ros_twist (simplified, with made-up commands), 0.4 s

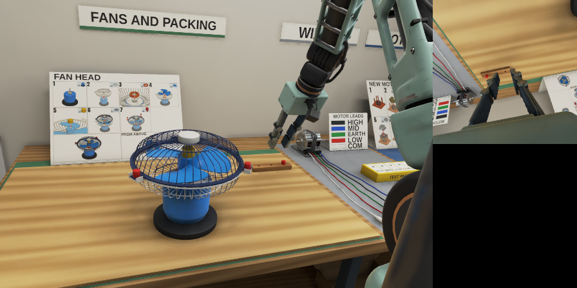R 634 -27 154, 42 12 -90, -27 96 1, 32. Base. Camera -163 246 447, 93 -11 -36, -9 -99 7

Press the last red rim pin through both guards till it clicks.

twist: {linear: {x: 0.176, y: -0.111, z: -0.087}, angular: {x: 0.02, y: 0.00, z: -0.82}}
gripper: {position: 0.032}
cmd_vel: {linear: {x: 0.000, y: 0.000}, angular: {z: 0.000}}
